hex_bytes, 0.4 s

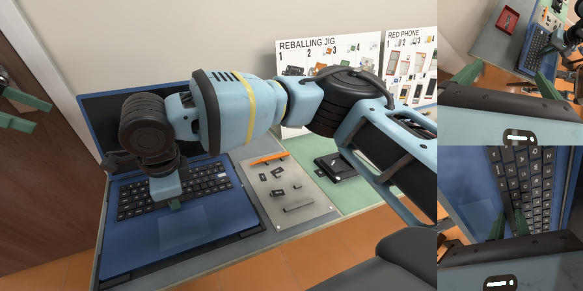R -101 357 202, 0 100 1, -32 -1 95, 23. L -375 200 301, 67 71 22, 48 -18 -86, 110. Base. Head -19 44. Camera 388, 0 69 72, 100 0 0

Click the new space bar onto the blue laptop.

7FE803783800800800CAD800800800800800800000800800800800800
